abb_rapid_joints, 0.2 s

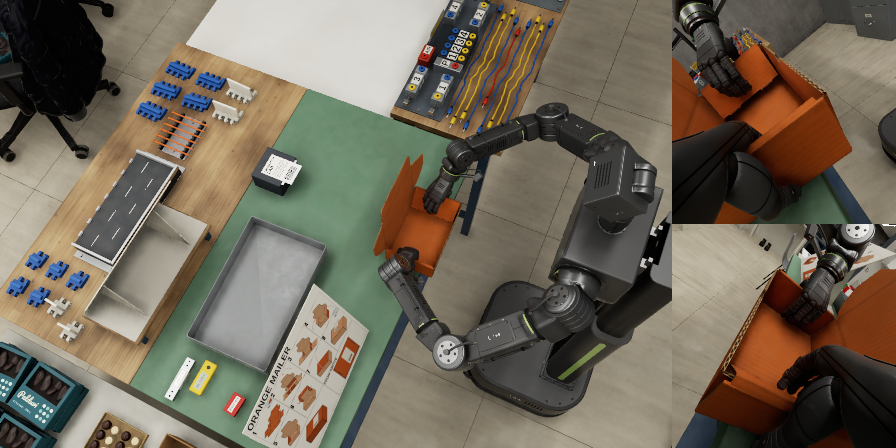R joints 45 40 -62 96 77 -57 -33, 486 -91 44, 0 1 -100, 25 97 1, 53, tips 13 2 106, 18 65 105, 4 70 105, -10 70 102, -23 66 92. L joints 47 38 -63 83 89 -65 -56, 488 127 14, -8 3 -100, -5 100 3, 5, tips 13 -30 103, 17 -47 104, 4 -49 103, -11 -49 101, -23 -49 92. Torso joints 785. Base. Camera 266 788 1853, 25 -34 -91, -90 -44 -8
T_ROB_R: MoveAbsJ [45.3,40.1,-62.0,96.3,76.6,-56.9,-33.3], vmax, fine, tool0;
T_ROB_R: g_MoveTo 53.0;
T_ROB_R: Set_thumb [13.0,1.9,106.1];
T_ROB_R: Set_index [17.6,65.0,104.8];
T_ROB_R: Set_middle [3.9,69.9,104.8];
T_ROB_R: Set_ring [-10.2,69.5,101.8];
T_ROB_R: Set_little [-23.2,66.3,92.0];
T_ROB_L: MoveAbsJ [46.8,38.1,-62.6,82.9,89.4,-65.3,-56.0], vmax, fine, tool0;
T_ROB_L: g_MoveTo 4.7;
T_ROB_L: Set_thumb [13.4,-30.3,103.1];
T_ROB_L: Set_index [17.2,-46.8,103.9];
T_ROB_L: Set_middle [3.9,-48.5,103.1];
T_ROB_L: Set_ring [-10.8,-49.0,101.2];
T_ROB_L: Set_little [-23.3,-48.9,92.0];
Set_torso [784.6];
Set_base [0.0,0.0,0.0];

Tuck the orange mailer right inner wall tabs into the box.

T_ROB_R: MoveAbsJ [45.5,39.6,-62.4,95.1,76.9,-57.8,-34.4], vmax, fine, tool0;
T_ROB_R: g_MoveTo 49.8;
T_ROB_R: Set_thumb [13.0,3.5,106.1];
T_ROB_R: Set_index [17.6,63.8,104.6];
T_ROB_R: Set_middle [3.8,68.3,104.9];
T_ROB_R: Set_ring [-10.2,69.4,101.8];
T_ROB_R: Set_little [-23.2,64.8,92.0];
T_ROB_L: MoveAbsJ [46.5,37.6,-62.6,81.4,89.9,-65.4,-56.6], vmax, fine, tool0;
T_ROB_L: g_MoveTo 0.0;
T_ROB_L: Set_thumb [15.4,-49.4,94.4];
T_ROB_L: Set_index [17.4,-38.9,101.5];
T_ROB_L: Set_middle [3.9,-47.6,103.2];
T_ROB_L: Set_ring [-10.3,-47.5,100.6];
T_ROB_L: Set_little [-22.3,-47.9,91.7];
Set_base [0.2,0.0,0.0];
